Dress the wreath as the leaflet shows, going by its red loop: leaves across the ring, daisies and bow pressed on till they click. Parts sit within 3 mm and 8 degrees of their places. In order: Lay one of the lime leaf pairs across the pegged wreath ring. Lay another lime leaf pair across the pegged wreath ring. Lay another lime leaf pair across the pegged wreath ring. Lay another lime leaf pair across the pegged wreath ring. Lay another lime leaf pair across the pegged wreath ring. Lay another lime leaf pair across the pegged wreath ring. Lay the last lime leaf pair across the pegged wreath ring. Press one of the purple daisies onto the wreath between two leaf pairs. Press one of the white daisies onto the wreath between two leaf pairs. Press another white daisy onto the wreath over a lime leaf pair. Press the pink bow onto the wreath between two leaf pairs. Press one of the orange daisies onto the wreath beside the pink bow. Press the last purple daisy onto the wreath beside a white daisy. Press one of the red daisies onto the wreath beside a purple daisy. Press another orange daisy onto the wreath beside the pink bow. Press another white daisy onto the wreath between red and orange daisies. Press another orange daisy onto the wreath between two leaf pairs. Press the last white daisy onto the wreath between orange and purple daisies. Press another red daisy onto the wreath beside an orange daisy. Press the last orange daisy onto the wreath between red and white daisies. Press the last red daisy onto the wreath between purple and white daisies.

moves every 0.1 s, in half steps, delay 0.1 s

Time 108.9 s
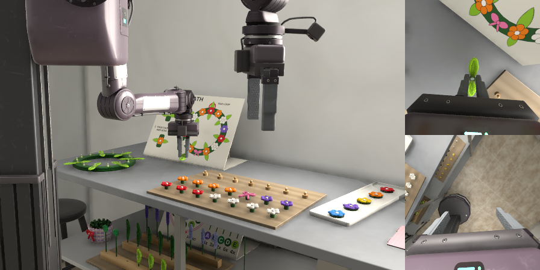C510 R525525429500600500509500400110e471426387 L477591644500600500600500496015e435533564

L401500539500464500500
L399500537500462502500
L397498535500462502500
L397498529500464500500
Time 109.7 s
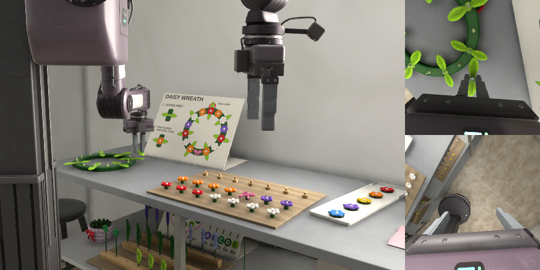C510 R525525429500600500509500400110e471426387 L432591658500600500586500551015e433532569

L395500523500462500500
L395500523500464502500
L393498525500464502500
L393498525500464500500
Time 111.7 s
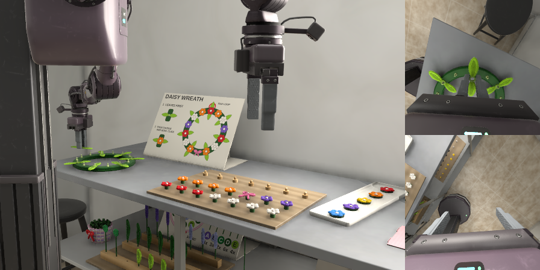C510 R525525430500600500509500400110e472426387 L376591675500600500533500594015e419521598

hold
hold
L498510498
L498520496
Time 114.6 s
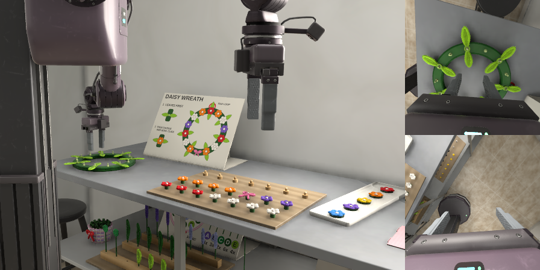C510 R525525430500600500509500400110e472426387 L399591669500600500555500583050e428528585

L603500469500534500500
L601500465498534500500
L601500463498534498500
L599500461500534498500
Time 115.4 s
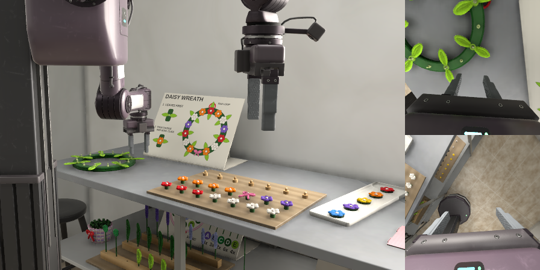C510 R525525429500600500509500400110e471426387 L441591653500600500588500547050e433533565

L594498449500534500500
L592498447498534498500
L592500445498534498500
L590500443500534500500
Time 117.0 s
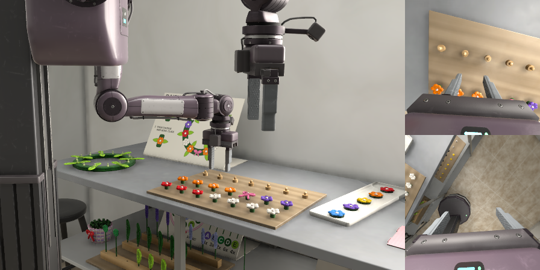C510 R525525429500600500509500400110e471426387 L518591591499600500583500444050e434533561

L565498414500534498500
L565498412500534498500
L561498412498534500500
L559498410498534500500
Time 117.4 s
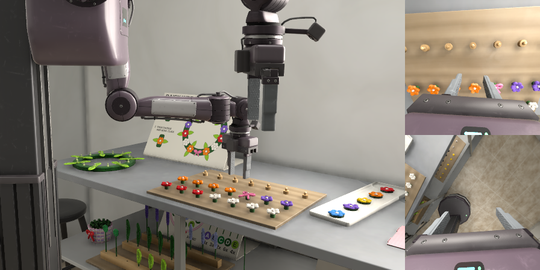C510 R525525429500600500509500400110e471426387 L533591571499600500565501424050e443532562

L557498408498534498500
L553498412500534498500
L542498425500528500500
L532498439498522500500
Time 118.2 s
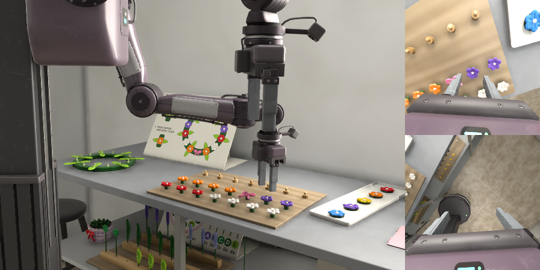C510 R525525429500600500509500400110e471426387 L548591545500600500538500407050e458528556

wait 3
L498498502
hold
L498498504
L498498506
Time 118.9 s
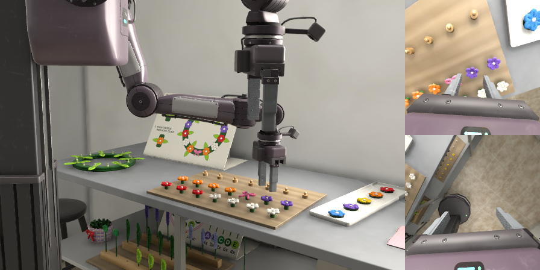C510 R525525429500600500509500400110e471426387 L548591545500600500538500407050e458528556

hold
hold
hold
L498510502
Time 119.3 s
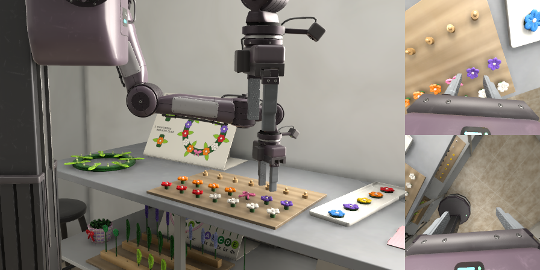C510 R525525429500600500509500400110e471426387 L548591546500600500538500407050e458528556

L498524502
L498532502498502500500
L498534502
L498530502
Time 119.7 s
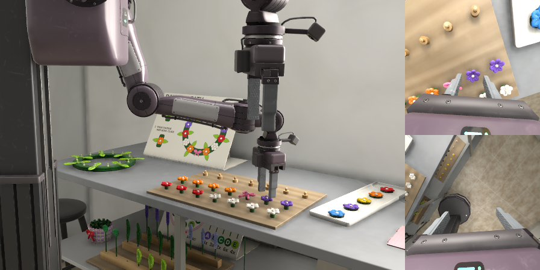C510 R525525429500600500509500400110e471426387 L548596546499600500537500407050e458528556

L498522502
L498512502
L498506502
L498502500
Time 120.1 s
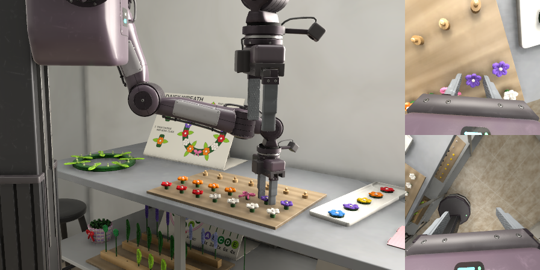C510 R525525429500600500509500400110e471426387 L548601546500600500537500407050e459528555

hold
hold
L498498502500500498480
hold
L498498502500500500500
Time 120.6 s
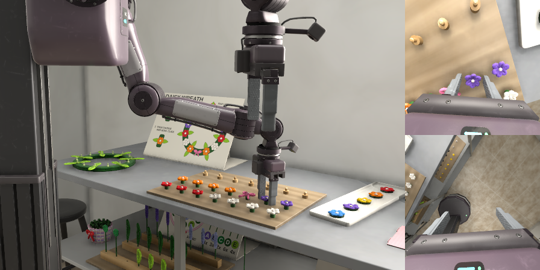C510 R525525429500600500509500400110e471426387 L548601546500600500537500407050e459528555

L498498502
hold
hold
L498500502500500500493
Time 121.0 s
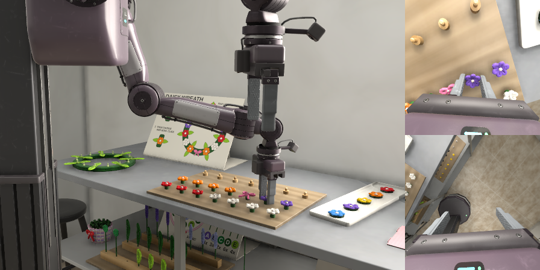C510 R525525429500600500509500400110e471426387 L548601546500600500537500407034e459528555

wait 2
L498488502500500500504
L498474502
L496462504
L490460510
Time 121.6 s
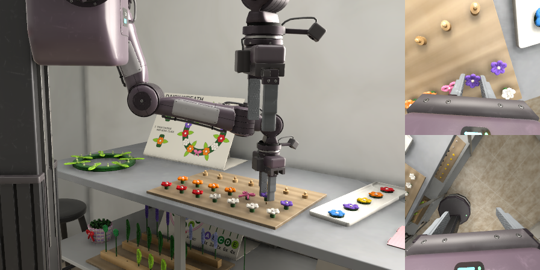C510 R525525429500600500509500400110e471426387 L547596546500600500537500407034e458528556

L479466525
L467476543
L452488565500498500500
L439496582
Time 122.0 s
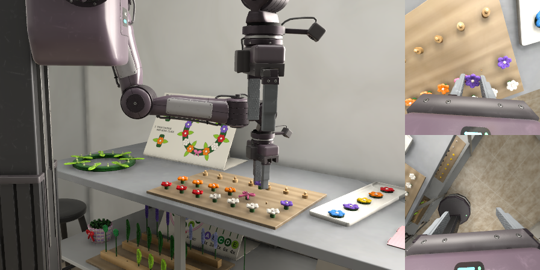C510 R525525429500600500509500400110e471426387 L542591553500600500537500407034e453530558

L433500590500498500500
L433500592
L435500592
L437500592500498502500
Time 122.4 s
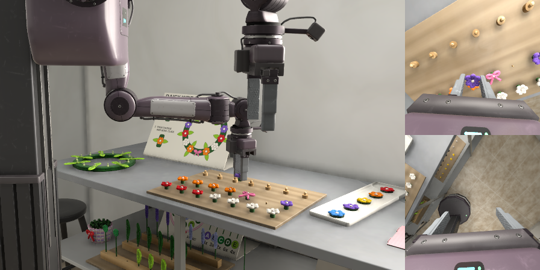C510 R525525429500600500509500400110e471426387 L527591575501600500538499408034e437533561

L437500592
L435500592500498500500
L435500592
L437500590502498500500
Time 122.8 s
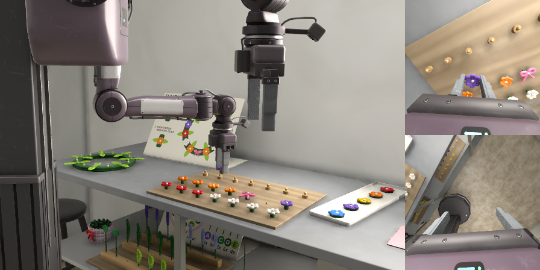C510 R525525429500600500509500400110e471426387 L515591593500600499539499408034e431533559

L435500592
L435500590500498500500
L433500588
L431500588
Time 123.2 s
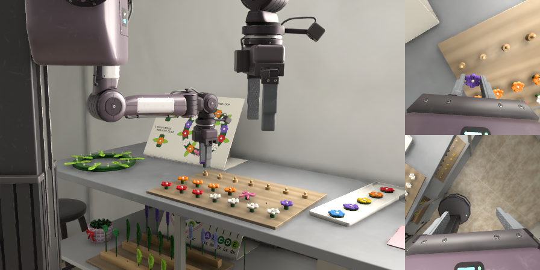C510 R525525429500600500509500400110e471426387 L499591615500600499541499409034e430533557

L429500588502498500500
L429500588
L427498586500498500500
L425500582
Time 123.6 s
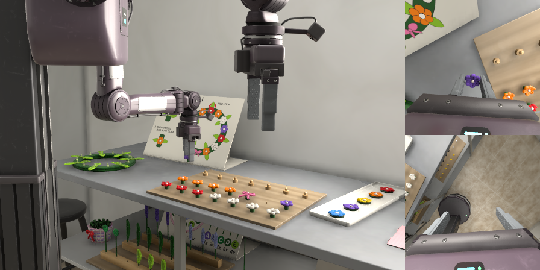C510 R525525429500600500509500400110e471426387 L486591632501600500541499409034e432533559

L424500580502498502500
L420498580502498502500
L416498575500498500500
L414500571
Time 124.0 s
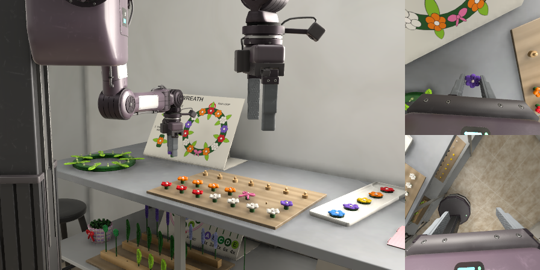C510 R525525429500600500509500400110e471426387 L467591652500600499543499410034e436532568

L412500567502498500500
L410498565
L406498561
L404498555500498500500
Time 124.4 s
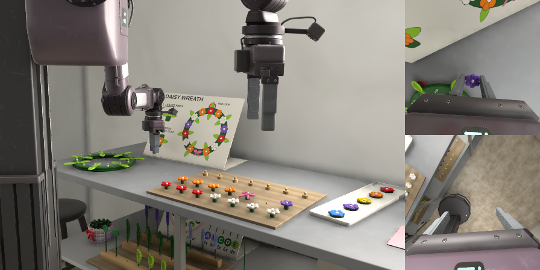C510 R525525429500600500509500400110e471426387 L447591667500600500544500410034e435531578

L400498549
L399498547
L397498541502498502500
L395498535
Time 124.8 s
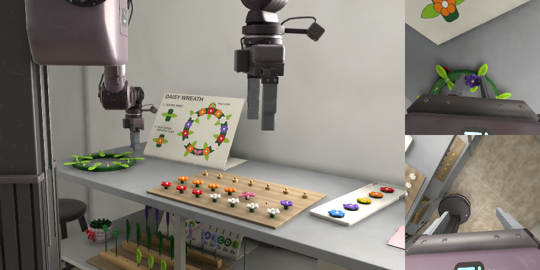C510 R525525430500600500509500400110e471426387 L428591676501600499545499410034e431528586

L393498531500498500500
L393498527500498500500
L399498519
L410498513502498500500
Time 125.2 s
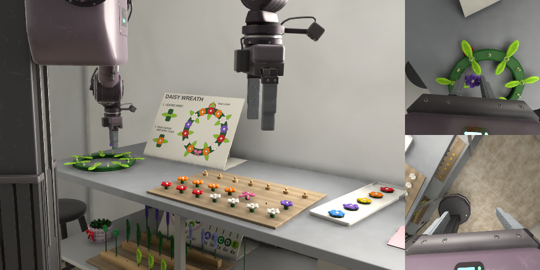C510 R525525430500600500509500400110e471426387 L405591683500600499546499411034e422523596

L422498508
L434498504500498502500
L450498502
L464498503
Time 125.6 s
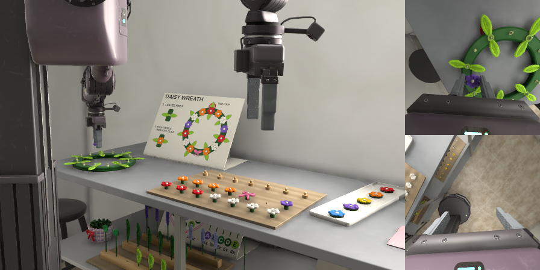C510 R525525430500600500509500400110e472426387 L388591685500600499547499412034e413517602

L476498499
L484498500
L492498498
L496498498
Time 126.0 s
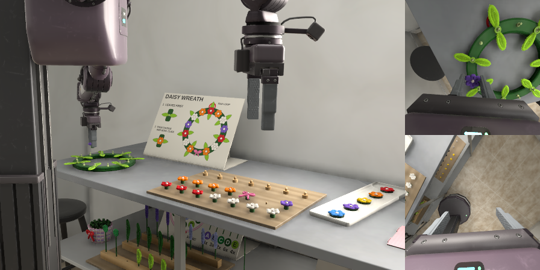C510 R525525430500600500509500400110e472426387 L385591686500600499547500412034e412516603

hold
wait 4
L498498494
hold
hold
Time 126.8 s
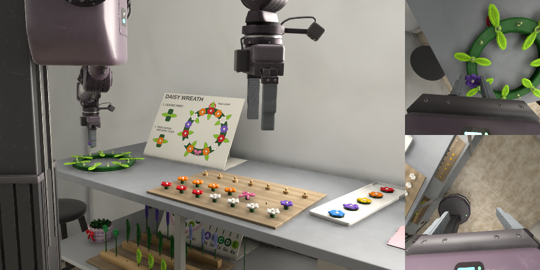C510 R525525430500600500509500400110e472426387 L385591685500600500547500412034e412516603

hold
L494504496500504500500
L488510492500508498500
L486514492502506498500
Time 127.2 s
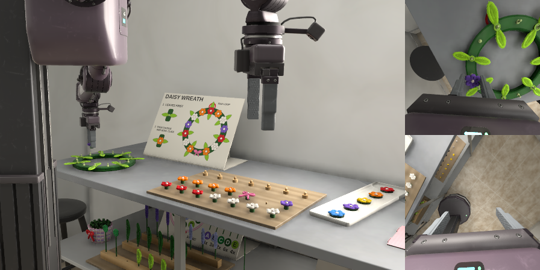C510 R525525430500600500509500400110e472426387 L384592685500600499545499411034e411516603

L490514494502504500500
L496514496
L498512498
L498510498
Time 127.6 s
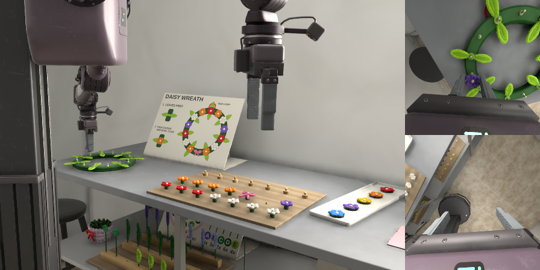C510 R525525430500600500509500400110e472426387 L383596684500600500543500410034e410515603

L498510498
L498516498
L498522498
L498522498
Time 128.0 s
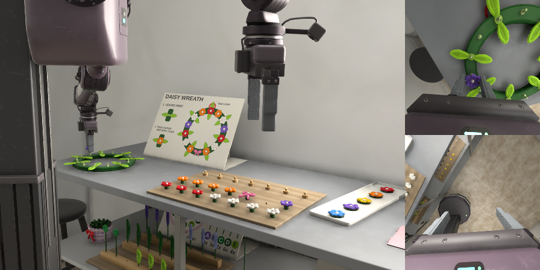C510 R525525429500600500508500400110e472426387 L383596684500600501542501409034e410514604

hold
hold
hold
hold
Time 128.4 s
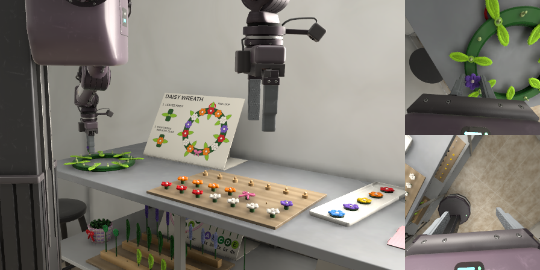C510 R525525429500600500508500400110e471426387 L383598684500600501543501410034e410514604

hold
hold
hold
L498494496
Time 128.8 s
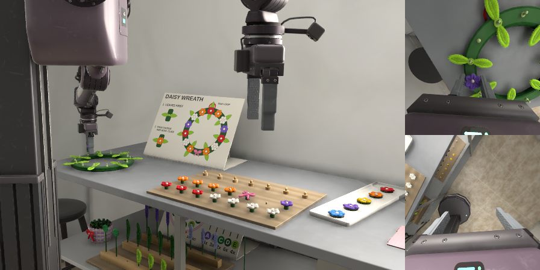C510 R525525430500600500509500400110e472426387 L383598684500600501543500410034e410514604

L498484496500498500500
L498484502508488496500
L498492500514478490500
L498496502518474491500
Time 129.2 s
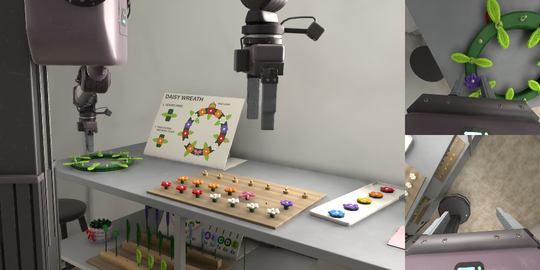C510 R525525430500600500509500400110e472426387 L383596684503600506550503414034e411517601

L498496502520472491500
L498496502520472491500
L498498502518472491500
L496498504518472491500
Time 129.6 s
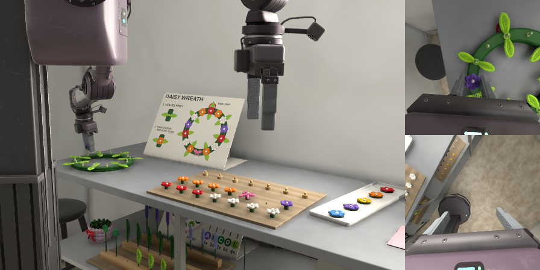C510 R525525430500600500509500400110e472426387 L382595685507597521568511428034e416522595

L496498502518474491500
L496496502520474491500
L498498502520472491500
L498496502518472491500
